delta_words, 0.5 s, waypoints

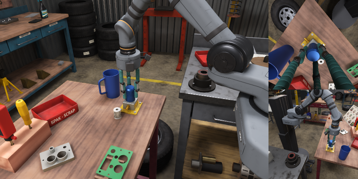R -34 502 788, 0 100 0, 92 0 -40, 43. Base. Camera 582, -2 52 85, 100 3 0

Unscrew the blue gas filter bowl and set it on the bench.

R ccw 49 close 6
